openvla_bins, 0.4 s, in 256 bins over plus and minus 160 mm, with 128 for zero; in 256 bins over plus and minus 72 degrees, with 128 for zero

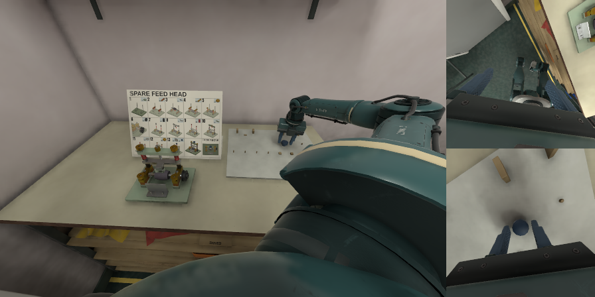R 310 -36 742, 4 66 75, 96 19 -21, 44. L -316 123 103, 0 77 64, 74 -43 51, 110. Base. Head -42 40. Camera 1325, 0 -77 -64

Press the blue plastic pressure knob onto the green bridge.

128 130 130 128 128 128 103 128 128 128 128 128 128 255 128 128 128 128 128
